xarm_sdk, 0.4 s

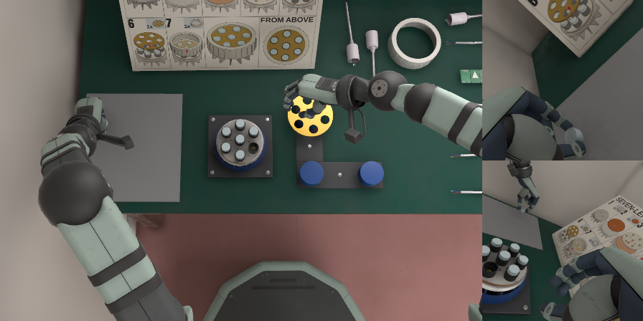R 534 20 131, -16 33 -93, 56 81 19, 17, tips 12 25 104, 20 55 105, 5 55 105, -9 34 55. L 541 435 35, -1 0 -100, -99 -16 1, 7, tips 13 -25 104, 13 -52 105, 5 -37 58, -8 -34 52. Base. Camera 202 140 1106, 23 -1 -97, -1 -100 1
right.set_servo_cartesian([534.2, 20.4, 130.8, 168.5, -18.0, 149.1])
right.set_gripper_position(182)
right.move_thumb(12.4, 24.6, 104.4)
right.move_index(19.7, 54.5, 105.1)
right.move_middle(5.4, 54.5, 105.1)
right.move_ring(-8.8, 34.0, 55.1)
left.set_servo_cartesian([541.3, 435.0, 34.7, 179.6, 0.3, -80.9])
left.set_gripper_position(76)
left.move_thumb(12.9, -24.6, 104.1)
left.move_index(13.1, -52.2, 105.2)
left.move_middle(5.3, -36.6, 58.0)
left.move_ring(-8.1, -34.1, 51.8)
base.move(0.0, 0.0, 0.0)

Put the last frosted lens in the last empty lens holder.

right.set_servo_cartesian([534.0, 20.0, 131.0, 168.5, -18.0, 149.1])
right.set_gripper_position(185)
right.move_thumb(12.5, 24.5, 104.4)
right.move_index(19.7, 54.6, 105.0)
right.move_middle(5.5, 54.5, 105.1)
right.move_ring(-8.8, 33.8, 54.9)
left.set_servo_cartesian([525.7, 356.5, 64.0, 179.6, 0.2, -91.5])
left.set_gripper_position(0)
left.move_thumb(13.4, -28.8, 103.0)
left.move_index(13.6, -48.3, 104.1)
left.move_middle(5.2, -36.5, 58.4)
left.move_ring(-8.1, -34.1, 52.1)
